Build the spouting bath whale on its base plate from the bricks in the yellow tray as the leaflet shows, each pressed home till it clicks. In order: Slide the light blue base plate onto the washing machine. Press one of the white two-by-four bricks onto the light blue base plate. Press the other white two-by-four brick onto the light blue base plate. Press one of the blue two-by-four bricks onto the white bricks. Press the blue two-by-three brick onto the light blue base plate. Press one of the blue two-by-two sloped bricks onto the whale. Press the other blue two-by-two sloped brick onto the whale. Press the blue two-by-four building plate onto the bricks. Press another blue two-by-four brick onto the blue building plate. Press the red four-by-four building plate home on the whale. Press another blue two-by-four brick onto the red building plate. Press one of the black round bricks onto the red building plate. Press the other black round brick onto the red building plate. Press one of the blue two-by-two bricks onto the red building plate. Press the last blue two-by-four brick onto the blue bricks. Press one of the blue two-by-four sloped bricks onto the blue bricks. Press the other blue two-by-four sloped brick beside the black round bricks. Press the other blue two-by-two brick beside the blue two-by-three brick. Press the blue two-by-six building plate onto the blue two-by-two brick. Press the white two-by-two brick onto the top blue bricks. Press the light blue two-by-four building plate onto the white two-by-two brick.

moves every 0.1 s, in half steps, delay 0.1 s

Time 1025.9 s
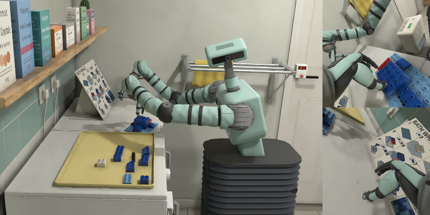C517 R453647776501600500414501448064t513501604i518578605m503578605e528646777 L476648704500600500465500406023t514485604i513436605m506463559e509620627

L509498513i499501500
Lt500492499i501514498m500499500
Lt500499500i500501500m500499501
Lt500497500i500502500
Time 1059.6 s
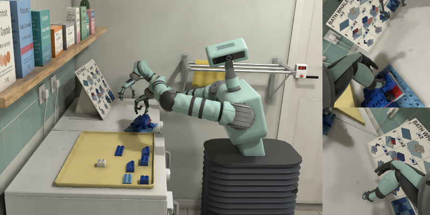C517 R453647776501600500414501448064t513501604i518578605m503578605e528647777 L476650713501600500595499468021t512483604i513437605m505463562e511608631

L521470499501494503500t500503501
L533474501501492503500t500501500
L538490504499490502500t500499499
L523498503
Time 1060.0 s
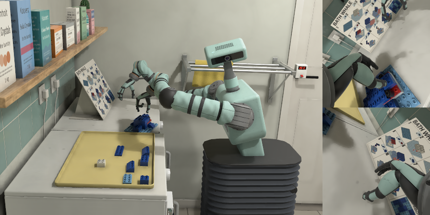C517 R453647776501600500414501448064t513501604i518578605m503578605e528646777 L480646713500600500596500471024t512487605i513437605m505463562e511604631

L509502500t500499500
L502510496
L502518496
L503520499
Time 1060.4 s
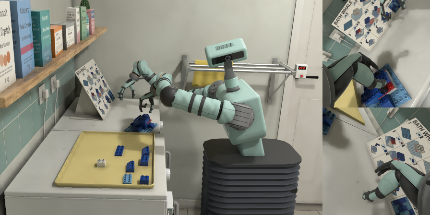C517 R453647776501600500414501448064t513501604i518578605m503578605e528646777 L483647714500600500597500474023t513485605i513437605m505463562e512603632

L503518499
L502510496
L502504496
hold
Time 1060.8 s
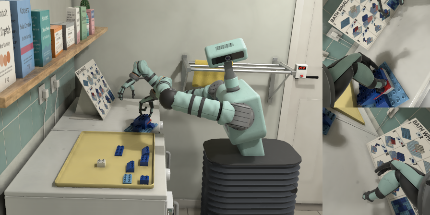C517 R453647776501600500414501448064t513501604i518578605m503578605e528646777 L483652714500600500597500474023t513485605i513437605m505463562e511606632

hold
Lt500497500i500503500
Lt500494500i500505500
Li500505500
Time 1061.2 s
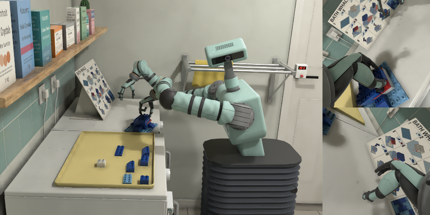C517 R453647776501600500414501448064t513501604i518578605m503578605e528646777 L483652714500600500597500474021t513484605i513438605m505463562e511606632

Lt500495500i500505500
Lt500497499i500504499
Lt501491498i501509498m500500498
Lt501485496i502514496m500500497
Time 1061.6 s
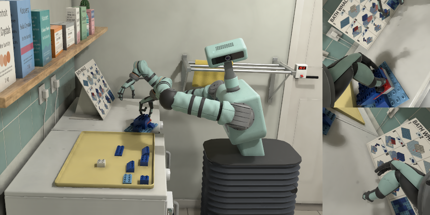C517 R453647776501600500414501448064t513501604i518578605m503578605e528646777 L483652714500600500597500474017t513482605i513441605m505463562e511606632

Li502514496
Lt501484496i502515496m500500497
hold
Lm500500497
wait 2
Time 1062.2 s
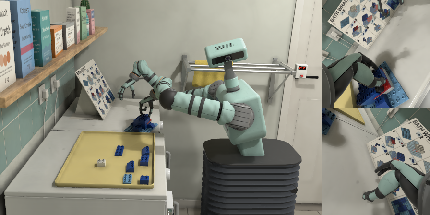C517 R453647776501600500414501448064t513501604i518578605m503578605e528646777 L483652714500600500597500474016t513480604i513442605m505463557e511606632

L503494499m500500498
L503492499
hold
L502494496m500499498
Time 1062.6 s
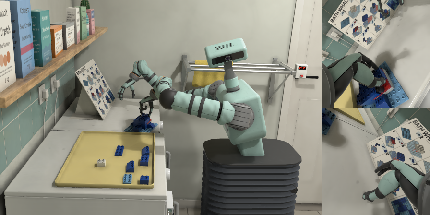C517 R453647776501600500414501448064t513501604i518578605m503578605e528646777 L483651714500600500597500474016t513480604i513442605m506463555e511606632

hold
hold
hold
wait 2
L503498495
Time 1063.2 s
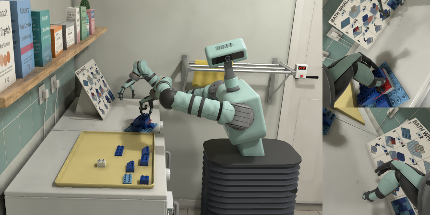C517 R453647776501600500414501448064t513501604i518578605m503578605e528646777 L483651714500600500597500474016t513480604i513442605m505462553e511605632

hold
L504496497
L503496499
hold
L506496505500502500500
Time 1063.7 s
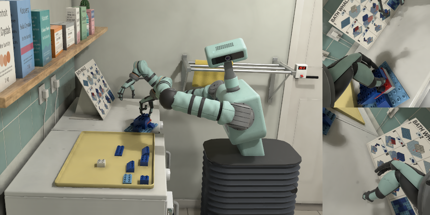C517 R453647776501600500414501448064t513501604i518578605m503578605e528646777 L483651713500600500597500474016t513480604i513442605m505462553e511605632

L512496517503508499500
L510496512503508499500
L502498492
L497498483
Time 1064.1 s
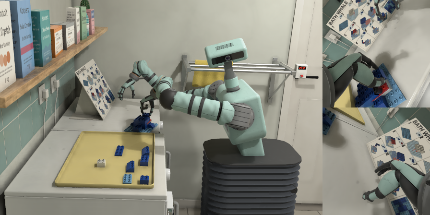C517 R453647776501600500414501448064t513501604i518578605m503578605e528647777 L484651716500600500595500470016t513480604i513442605m505462553e511606633

L496498482
L498498486
L501502494
L504502497
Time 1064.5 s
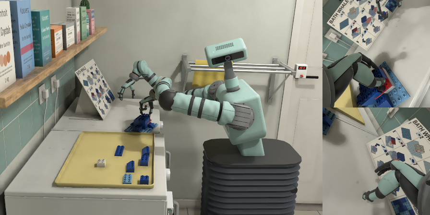C517 R453647776501600500414501448064t513501604i518578605m503578605e528647777 L483652713500600501595500470016t513480604i513442605m505462553e511607630

L506500496
hold
L502498496
L496498498
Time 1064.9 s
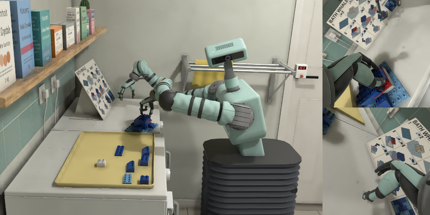C517 R453647776501600500414501448064t513501604i518578605m503578605e528646777 L483652712500600501595500470016t512480604i513442605m505462553e510607630

L493498501
L496498500
hold
L501498498
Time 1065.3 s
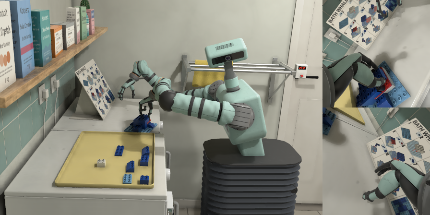C517 R453647776501600500414501448064t513501604i518578605m503578605e528646777 L482652713501600501595500470016t513480604i513442605m505462553e511607630

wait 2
Lt501492498i501508498
Lt499500500i500501500
Lt500501500i500499500
Lt500501500i500498500
Lt500502500i500498500
Lt500502500i500498500
Lt500502500
Lm500501502
Li500499500m500501505
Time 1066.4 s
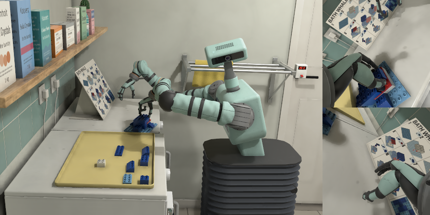C517 R453647776501600500414501448064t513501604i518578605m503578605e528647777 L482653713500600501595500470022t513484604i513438605m505462553e510607630

hold
L504486497m500500505
L504466497m500500505
L496464498
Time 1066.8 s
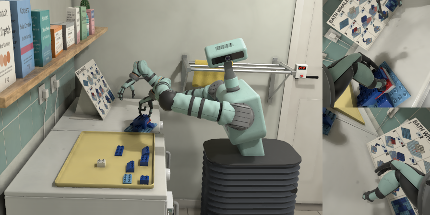C517 R453647776501600500414501448064t513501604i518578605m503578605e528647777 L482651713500600500595500470022t513485604i513437605m505463559e511607630

L484480496
L475494496m500500501
L473498495
L481502497
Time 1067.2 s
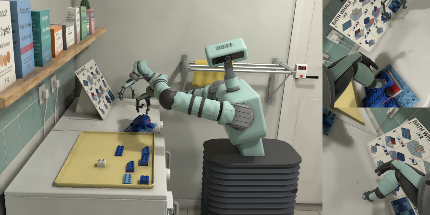C517 R453647776501600500414501448064t513501604i518578605m503578605e528647777 L477647712501600500595499470022t513485604i513437605m505463562e511605630

L494508499
L503512499
L504514497
L502512496
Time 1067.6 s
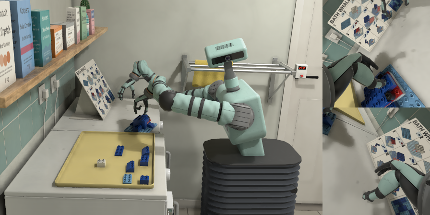C517 R453647776501600500414501448064t513501604i518578605m503578605e528647777 L476650713500600501595500470022t513485604i513437605m505463562e511607631

L501514498
L501514498
hold
L501512498499500502500
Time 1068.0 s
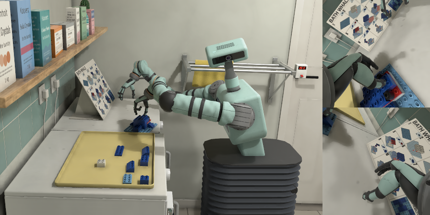C517 R453647776501600500414501448064t513501604i518578605m503578605e528646777 L476651712501600501595499470021t512484604i513437605m505463562e511608631

hold
hold
L501502498
L500490496501502503500t501504501i500497500
L502470487501508503500t501511501i500491500
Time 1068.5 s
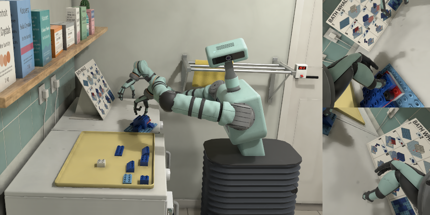C517 R453647776501600500414501448064t513501604i518578605m503578605e528647777 L476651713501600500595499470021t512484604i513437605m505463562e511608631

L506452471501516503500t501515500i500486500
L511456429499528502500t500514500i500486500
L513470390500540500500
L512482371501542498500
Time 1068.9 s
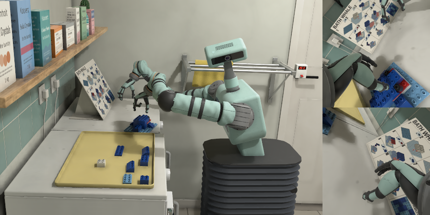C517 R453647776501600500414500448064t513501604i518578605m503578605e528646777 L476644705500600500591500458041t513498605i513424606m505463562e509606620

L509488368499538497500
L511492369498536499500
L514494370498536499500
L513496370499536497500
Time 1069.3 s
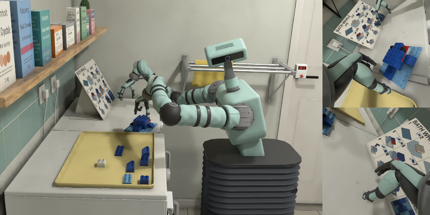C517 R453647776501600500414501448064t513501604i518578605m503578605e528646777 L478641677499600501574501433048t513502605i513420605m505463562e513611589

L512498367499534497500
L512500367498534499500
L511502369499534497500
L511506369499534497500
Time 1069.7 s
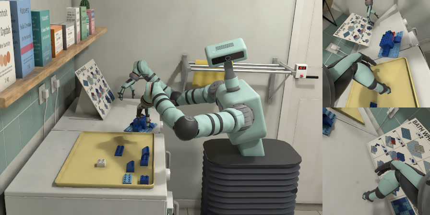C517 R453647776501600500414501448064t513501604i518578605m503578605e528646777 L481641648499600501554501416048t513502605i513420605m505463562e527616565

L511508369498536499500
L513510370498538499500
L512514371499538497500
L511522373499538497500
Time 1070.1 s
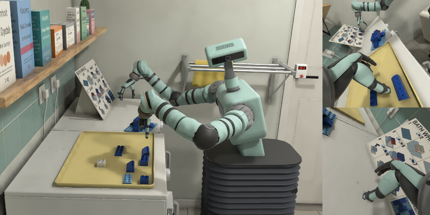C517 R453647776501600500414501448064t513501604i518578605m503578605e528646777 L483643620499600501529501404048t513502605i513420605m505463562e543618551

L511532382498540499500
L508540419498534499500
L505542455498524499500
L503526481498512499500
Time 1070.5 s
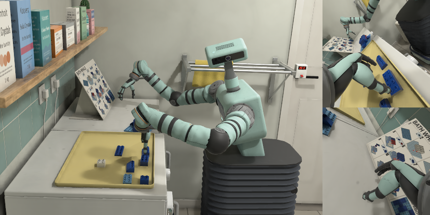C517 R453647776501600500414501448064t513501604i518578605m503578605e528646777 L485650596499600501501501400048t513502605i513420605m505463562e550619547

L503506495498504499500
hold
L504498502
hold
